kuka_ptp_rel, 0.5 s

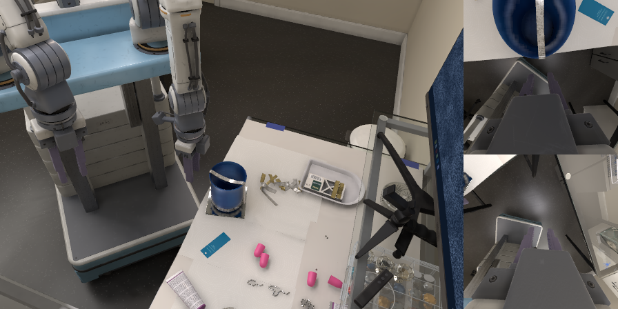R joints -21 17 129 -10 35 19, 591 -94 225, 4 -9 -99, 18 -98 10, 28. L joints -5 41 138 0 2 49, 564 162 74, 0 0 -100, 71 -71 0, 28. Torso joints 732. Camera 1134 -16 808, -60 30 -75, 41 91 3

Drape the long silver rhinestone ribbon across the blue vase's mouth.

L: PTP_REL {A1 -3.46, A2 -17.83, A3 3.56, A4 -0.58, A5 14.27, A6 4.03}
